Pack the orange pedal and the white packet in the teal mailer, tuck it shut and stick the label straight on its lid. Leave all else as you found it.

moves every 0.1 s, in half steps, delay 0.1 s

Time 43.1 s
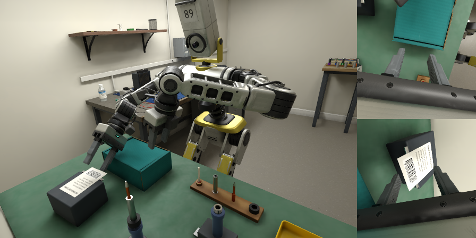C523 R427599383460562432469421447064e431581488 L479583389471594519564504577045e564551383

hold
hold
hold
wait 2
R502500501
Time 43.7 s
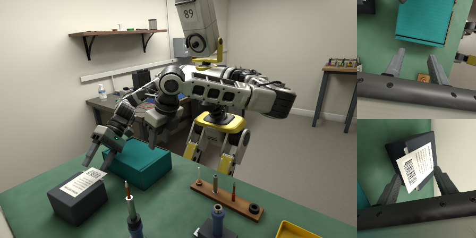C523 R427599382461562432469421447064e431581488 L480582388472594520564503577045e564551383

hold
hold
hold
R500500500500500500460
R500500500500500500460
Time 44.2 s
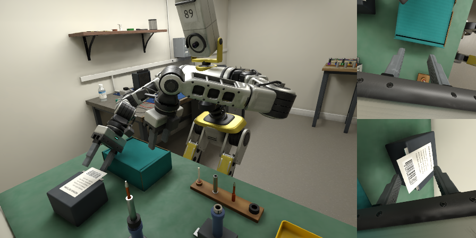C523 R427599382461562432469421447064e431581488 L480582388472594520564503577045e564551383

R500500500500500500460
R500500500500500500468
hold
hold
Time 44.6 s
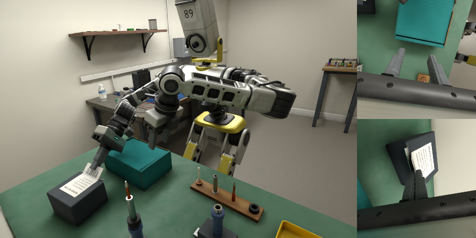C523 R427599382461562432469421447000e431581488 L480582388472594520564503577045e564551383

R501488503
R504466509
R509448517
R513438518
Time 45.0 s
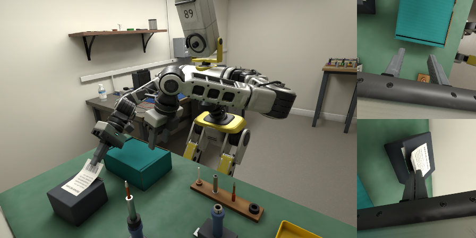C523 R428594384461562432469421447000e430579488 L480582388472594520564503577045e564551383

R519440527500502500500
R533444539500504500500
R550458553500508500500
R565474564500510500500
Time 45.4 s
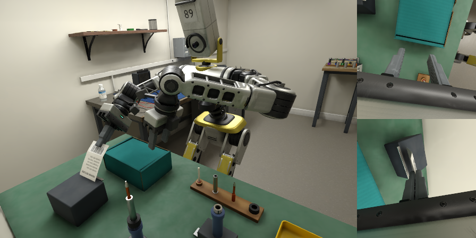C523 R434582391459562433468421447000e428574489 L480582388472594520564503577045e564551383

R574488569500512500500e496486500
R577496571500512500500e492462498 Le502492501
R569498566500512500500e491444495
R555498554500510500500e495446493
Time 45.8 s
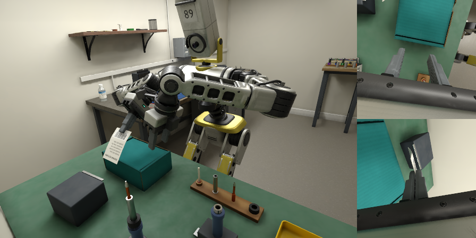C523 R450579406454561436464421451000e427570489 L480582388472594520564503577045e564550383

R534500533e503462490
R516500513503502499500e500482496
hold
hold
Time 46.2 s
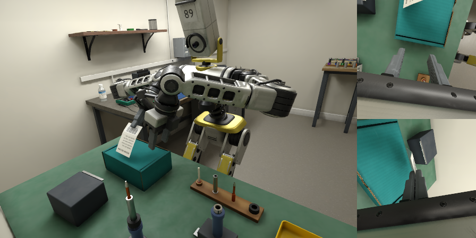C523 R456579412451561438462421451000e426562488 L480582388472594520564503577045e565550383

hold
R502516501e499494502 L500500500500500500483
R503530502e493490508 L497502501
R507534508e493486508 L482508513
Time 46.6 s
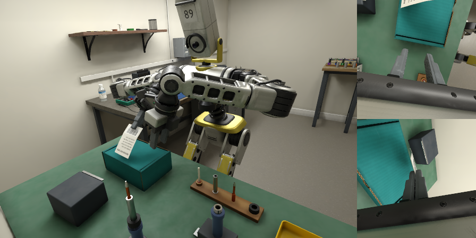C523 R456581412451562438462421451000e426561488 L480582388472594520564503577028e565550383

R512532516e494480506 L463516525
R514534519e495484504 L443524537500498500500
R515534518e496488503 L427528544
R512536516e500500500 L422530550500498500500
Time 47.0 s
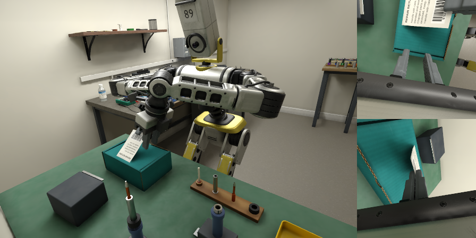C523 R459588416451561438462421451000e425558489 L470586395471594520563503578028e558551384

R509538512e501500498 L423532548
R507538508e502492497 L430534543
R504532505 L441538536499498502500
R502518501 L460538526
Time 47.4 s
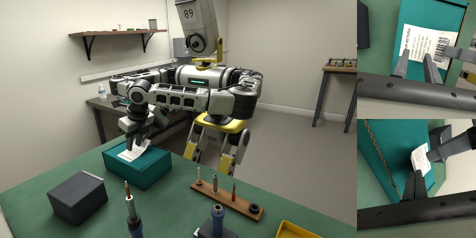C523 R461596418451561438462421451000e425557489 L454594405472594519562503578028e542552389

R500506500 L479538513
L494532503500500500500
L500522500
L500514500
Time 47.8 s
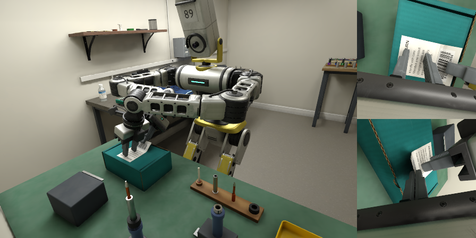C523 R461598418451562438462421451000e426558489 L450600407471594519562503578029e537556391

hold
hold
R500498500498500499510
hold
R502500501500500500500
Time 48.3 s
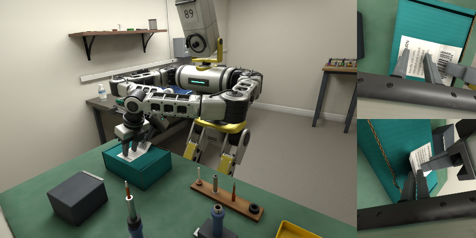C523 R461598418451562438462421452010e425558489 L450600407471594520562503578029e537556391

hold
R505494507
R514484517e501480498 Le500506500
R507468532502500497500e494454510
